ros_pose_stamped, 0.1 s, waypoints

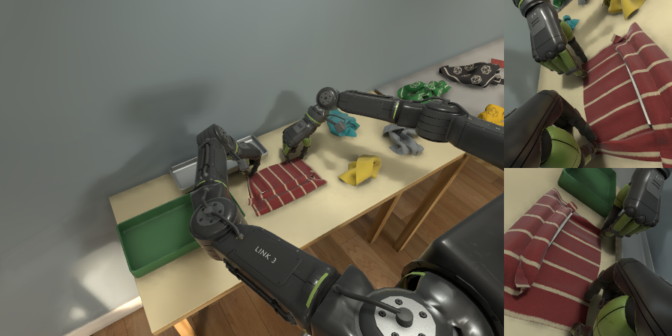R 600 -73 795, -2 1 -100, 17 99 0, 19, tips 15 23 124, 15 70 125, 6 44 74, -10 40 66, -22 39 59. L 608 96 806, 0 0 -100, -17 99 0, 0, tips 13 -41 122, 17 -53 124, 7 -45 63, -10 -43 56, -22 -41 51. Base. Camera 53 390 1515, 59 -32 -74, -50 -87 -2
right_pose: {position: {x: 0.5999, y: -0.0729, z: 0.7949}, orientation: {x: -0.084, y: -0.996, z: -0.003, w: 0.009}}
right_gripper: {position: 0.0186}
right_thumb: {thumb_x: 0.0150, thumb_y: 0.0232, thumb_z: 0.1243}
right_index: {index_x: 0.0152, index_y: 0.0701, index_z: 0.1249}
right_middle: {middle_x: 0.0062, middle_y: 0.0436, middle_z: 0.0741}
right_ring: {ring_x: -0.0098, ring_y: 0.0402, ring_z: 0.0661}
right_little: {little_x: -0.0216, little_y: 0.0389, little_z: 0.0591}
left_pose: {position: {x: 0.6075, y: 0.0955, z: 0.8058}, orientation: {x: 0.086, y: -0.996, z: 0.001, w: 0.001}}
left_gripper: {position: 0.0000}
left_thumb: {thumb_x: 0.0125, thumb_y: -0.0412, thumb_z: 0.1222}
left_index: {index_x: 0.0166, index_y: -0.0532, index_z: 0.1236}
left_middle: {middle_x: 0.0065, middle_y: -0.0448, middle_z: 0.0627}
left_ring: {ring_x: -0.0101, ring_y: -0.0434, ring_z: 0.0557}
left_little: {little_x: -0.0218, little_y: -0.0415, little_z: 0.0510}
base: {forward: 0.0000, left: 0.0000, turn_left: 0.000}

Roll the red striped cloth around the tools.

right_pose: {position: {x: 0.5995, y: -0.0733, z: 0.7909}, orientation: {x: -0.083, y: -0.996, z: -0.005, w: 0.009}}
right_gripper: {position: 0.0051}
right_thumb: {thumb_x: 0.0160, thumb_y: 0.0342, thumb_z: 0.1223}
right_index: {index_x: 0.0162, index_y: 0.0611, index_z: 0.1229}
right_middle: {middle_x: 0.0062, middle_y: 0.0436, middle_z: 0.0711}
right_ring: {ring_x: -0.0098, ring_y: 0.0402, ring_z: 0.0631}
right_little: {little_x: -0.0206, little_y: 0.0389, little_z: 0.0561}
left_pose: {position: {x: 0.6077, y: 0.0959, z: 0.8059}, orientation: {x: 0.086, y: -0.996, z: 0.001, w: 0.002}}
left_gripper: {position: 0.0001}
left_thumb: {thumb_x: 0.0176, thumb_y: -0.0623, thumb_z: 0.1129}
left_index: {index_x: 0.0206, index_y: -0.0325, index_z: 0.1133}
left_middle: {middle_x: 0.0065, middle_y: -0.0442, middle_z: 0.0634}
left_ring: {ring_x: -0.0102, ring_y: -0.0437, ring_z: 0.0554}
left_little: {little_x: -0.0211, little_y: -0.0404, little_z: 0.0521}
base: {forward: 0.0002, left: -0.0008, turn_left: 0.001}
